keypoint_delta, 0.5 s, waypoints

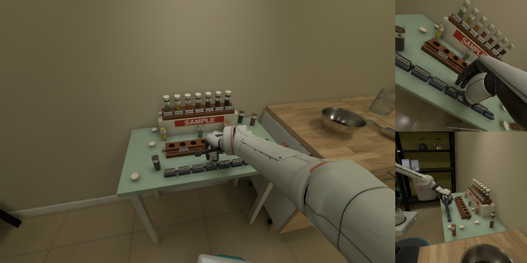R 66 546 480, -1 100 7, -18 -7 98, 15, tips 21 48 177, 34 85 178, 9 85 178, -14 57 94, -30 55 84. Base. Head 7 38. Camera 614, 0 62 78, 100 0 0

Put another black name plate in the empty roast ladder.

R501517499494500515500502486t500511500i500489500m500489500r500500499l500500500 B500500500
